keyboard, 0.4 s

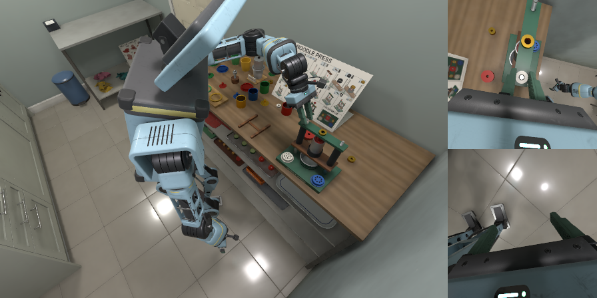R -109 1323 310, 0 100 0, 4 0 -100, 110. L 276 613 586, 32 86 -40, -78 0 -62, 25. Base. Camera 1716, -6 80 60, 100 8 0

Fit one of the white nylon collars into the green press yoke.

L> f6 x3
